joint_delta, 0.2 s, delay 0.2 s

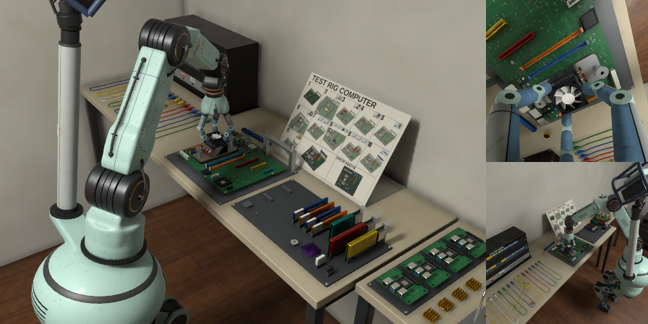R joints -32 20 94 -7 55 -84, 419 265 86, 1 0 -100, -50 87 0, 54, tips 0 -35 146, 29 16 146, -31 17 146. Torso joints 156. Base. Camera -385 -991 891, 50 69 -52, 81 -59 0

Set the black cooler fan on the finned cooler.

R502509503502494490485t500507498i495496498m509492497 B500500500
